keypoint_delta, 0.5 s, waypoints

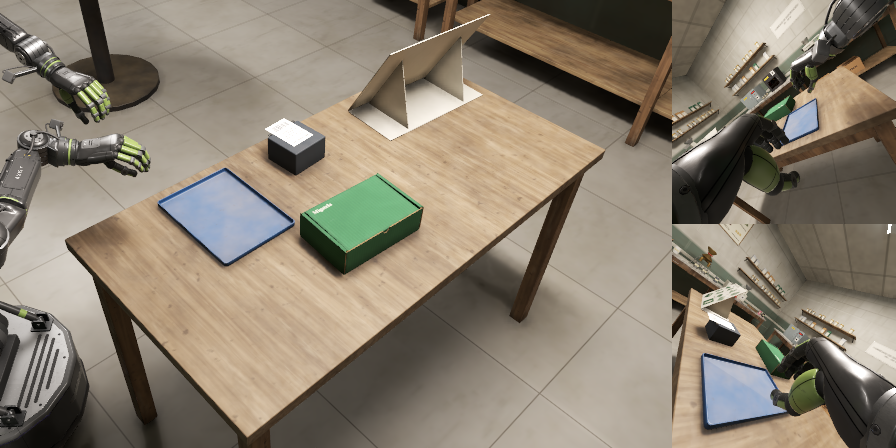R -415 955 1177, 64 76 11, 75 -64 15, 27, tips 15 26 124, 21 68 125, 4 68 125, -13 69 122, -27 71 109. L -584 969 1386, 41 88 -24, -76 47 44, 44, tips 15 -17 125, 21 -76 125, 4 -77 125, -13 -78 121, -28 -79 109. Base. Camera 1921, 3 69 72, 100 -5 0

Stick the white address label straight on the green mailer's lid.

R500500499497503500504497501t500500500i500500501r500500500l500500500 L500500499504497498497502502t500500500m500500500r500500500l500500500 B500529483
